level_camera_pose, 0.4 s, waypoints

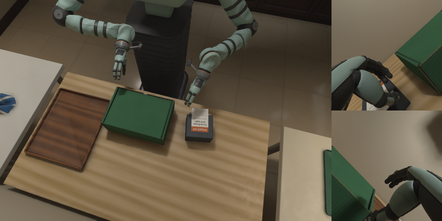R -223 749 501, -11 75 -66, -13 -67 -73, 66, tips 13 0 105, 18 79 105, 3 79 105. L 90 786 383, -25 91 -33, 31 39 87, 30, tips 13 -18 104, 20 -61 105, 6 -60 105. Base. Camera 903, -2 92 39, 100 2 0
R444687375489575434487433427066t500500500i500500500m500500500 L522697346475591467531539587030t500500500i500500500m500500500 B500500500

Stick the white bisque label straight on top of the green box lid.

R435684376488575434487433427066i499500500m500501500 L532698348484579441516561578030
